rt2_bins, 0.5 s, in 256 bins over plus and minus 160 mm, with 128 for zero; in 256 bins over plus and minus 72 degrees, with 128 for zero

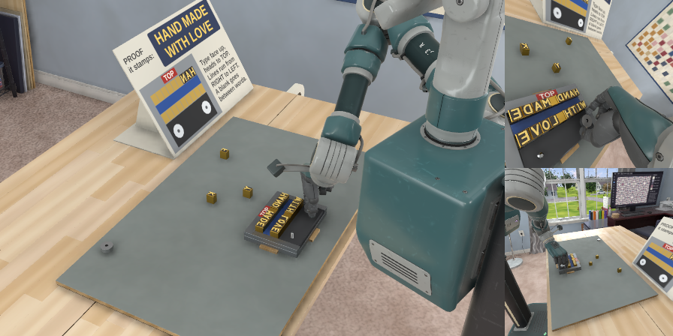R 378 -103 50, 3 -2 -100, 77 -64 3, 15, tips 13 25 124, 15 67 125, 7 44 71, -10 40 63, -21 39 57. Camera -283 707 885, 59 -57 -58, -70 -72 0

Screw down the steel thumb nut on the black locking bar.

0 128 127 128 128 128 114 255 129 137 126 129 119 125 128 128 127 128 128 127 128 128 127
